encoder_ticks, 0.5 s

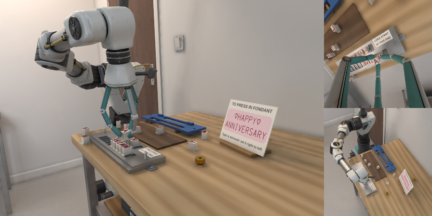R joints 126 34 -111 47 -63 104 -110, 715 -263 84, -21 11 -97, 51 -84 -21, 25, tips 0 -19 200, 15 9 199, -16 10 200. Torso joints 144. Camera 1302 -502 268, -84 52 -19, 53 85 -4
3484,2432,787,2579,1329,3233,796,25,0,-19,200,15,9,199,-16,10,200,144

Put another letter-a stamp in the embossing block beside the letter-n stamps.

3433,2363,758,2434,1343,3226,717,23,0,-18,199,16,9,199,-14,7,199,144
